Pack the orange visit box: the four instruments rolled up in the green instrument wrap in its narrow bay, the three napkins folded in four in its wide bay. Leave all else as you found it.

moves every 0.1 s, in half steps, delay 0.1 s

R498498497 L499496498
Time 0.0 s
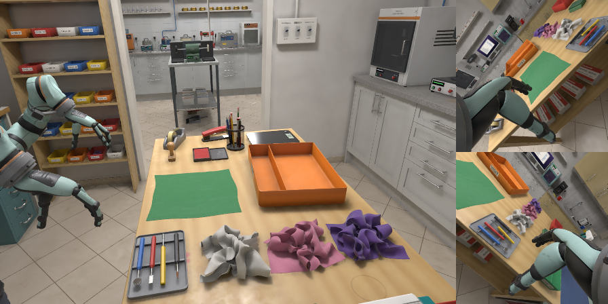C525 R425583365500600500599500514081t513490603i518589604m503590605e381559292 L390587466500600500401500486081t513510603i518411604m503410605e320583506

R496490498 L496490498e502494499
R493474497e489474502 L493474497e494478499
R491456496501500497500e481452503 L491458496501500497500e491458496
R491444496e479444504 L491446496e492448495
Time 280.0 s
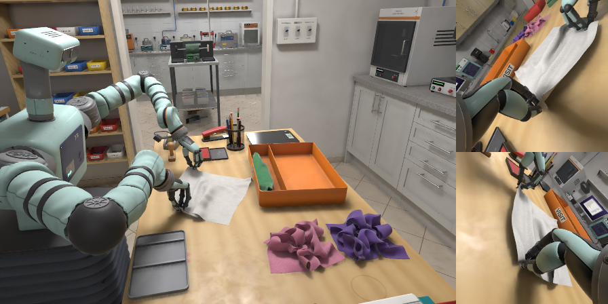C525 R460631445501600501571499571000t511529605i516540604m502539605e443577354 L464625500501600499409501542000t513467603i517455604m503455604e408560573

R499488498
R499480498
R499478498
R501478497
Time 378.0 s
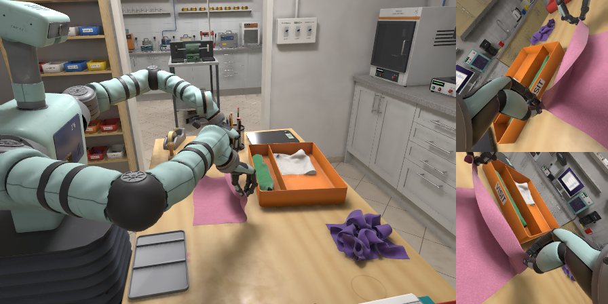C525 R508613434500600500589500547000t513534603i517546604m504546604e462564352 L499610494500600500405501530000t513467604i518457605m503456604e423552552

hold
R500490500 L502488499
R506482501 L507480500
R510476501 L513476501
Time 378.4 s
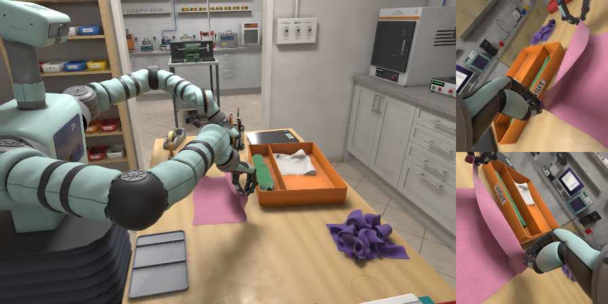C525 R508612434500600500588500547000t513534603i517546604m504546604e462564352 L500610494500600500404500530000t513467604i518457605m503456604e423552551

R514472500 L517474504501500502500
R515474502 L519476504
R518480503 L521480503
R518486503 L523486502e515492483
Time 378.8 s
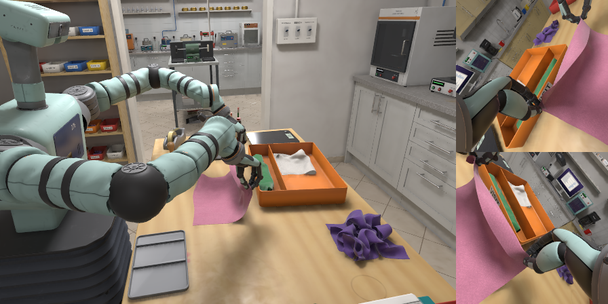C525 R512607434500600500588500547000t513534603i517546604m504546604e462561354 L504605495499600500405499530000t513467604i518457605m503456604e425550550

R520492501 L524490504e516500485
R522496500 L528496503e520508483
R523502502 L531502504500498500500
R518500503 L523500502
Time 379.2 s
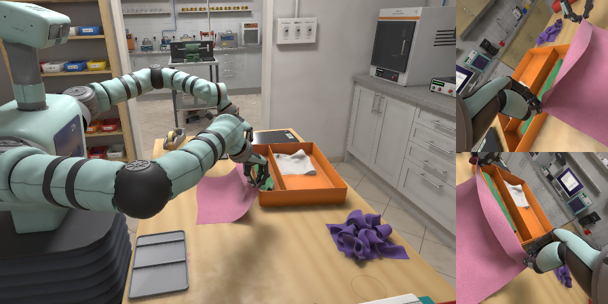C525 R517606435500600500588500547000t513534603i517546604m504546604e463561356 L511604496499600500404499529000t513467604i518457605m503456604e428550547

R507506500 L507506500
R494508499 L494506499
R485510498 L485510498
R478514495 L476514496
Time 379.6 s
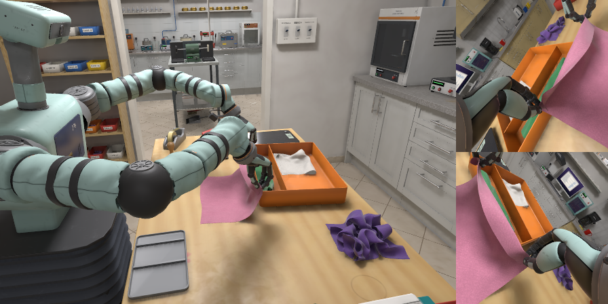C525 R519608435500600500588500547000t513534603i517546604m504546604e464562358 L513605496499600500404499529000t513467604i518457605m503456604e430551545

R473518496 L471516495
R473516496 L469514496
R475510495 L472510497
R483504496 L482504497
